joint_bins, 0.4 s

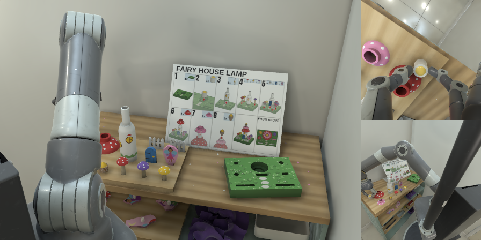R joints -49 47 17 80 -33 65 -14, 388 557 64, 0 0 -100, 42 91 0, 33, tips 0 -29 176, 30 125 157, 0 27 179, -30 125 157. Torso joints 771. Camera -173 -591 828, 57 65 -50, 75 -66 0

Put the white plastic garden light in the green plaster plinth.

130 110 130 122 126 156 113 26 128 137 125 128 119 135 128 114 122 128 119 135 128
